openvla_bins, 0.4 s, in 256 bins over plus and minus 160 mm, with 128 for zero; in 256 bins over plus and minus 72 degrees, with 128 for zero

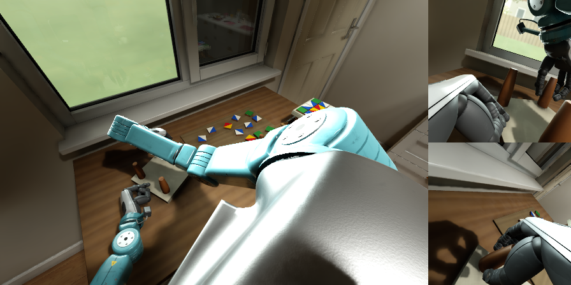R -225 27 713, 0 69 72, 57 -59 57, 35, tips 16 22 125, 21 72 125, 4 71 126. L -251 162 636, 32 -29 90, 89 42 -18, 0, tips 21 -44 80, 18 -46 124, 6 -43 74. Base. Head -57 47. Camera 1383, 0 -69 -73

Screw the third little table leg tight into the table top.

129 127 127 127 117 118 93 128 128 128 128 128 128 128 128 128 128 128 128 128 128 128 0 128 128 128 128 127 129 128 128 128 128 128 128 128 128
